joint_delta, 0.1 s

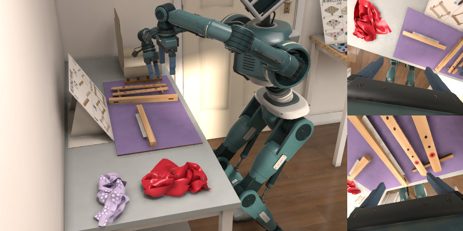R joints 57 78 -59 94 -71 88 -137, 404 -382 110, -8 43 -90, -50 -80 -34, 110. L joints 123 15 -101 73 -59 98 -123, 483 51 343, 0 0 -100, 0 -100 0, 110. Torso joints 323. Base. Camera 958 1475 971, -29 -82 -49, -94 34 -2

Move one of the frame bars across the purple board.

R619442362480485501506500 L501499501497501503499500 T497
